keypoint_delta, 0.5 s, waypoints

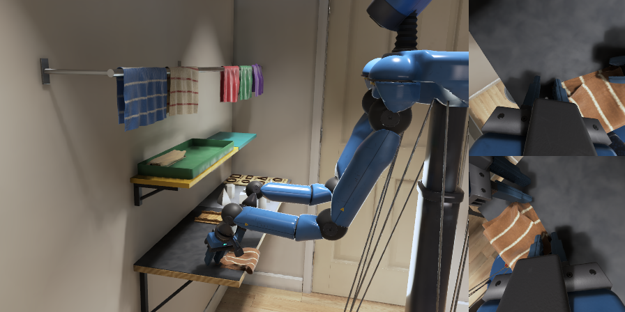R 4 674 1475, -38 85 -37, -64 5 77, 20. L -67 688 1370, -31 89 32, 84 10 54, 28. Base. Camera 1468, 0 22 98, 100 -2 0

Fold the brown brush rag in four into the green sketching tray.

R499480504504499495497500504 L497482498500501498499500498
